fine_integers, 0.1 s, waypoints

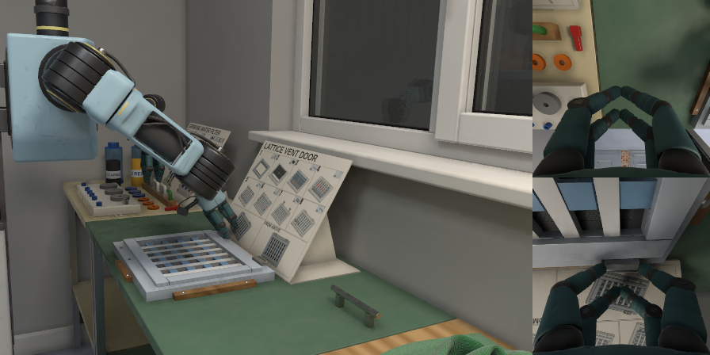R 470 68 48, 53 3 -85, 0 100 4, 40, tips 19 -27 131, 19 29 131, -19 5 131, -19 -8 131. L 351 376 135, 0 0 -100, 0 -100 0, 0, tips 19 6 130, 19 -7 131, -19 -8 130, -19 5 130. Base. Camera -47 -1134 421, 46 87 -18, 89 -46 3
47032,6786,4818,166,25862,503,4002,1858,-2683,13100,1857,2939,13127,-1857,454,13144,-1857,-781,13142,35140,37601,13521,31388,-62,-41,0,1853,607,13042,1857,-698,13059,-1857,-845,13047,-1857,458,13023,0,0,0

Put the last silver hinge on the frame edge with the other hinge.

47143,6733,4643,26,25879,23,2529,1864,-2283,12999,1857,2390,13030,-1857,-108,12862,-1857,-274,12943,35138,37544,13543,31421,-59,120,0,1853,376,12960,1857,-395,12877,-1857,-532,12883,-1857,65,12859,11,-26,-4
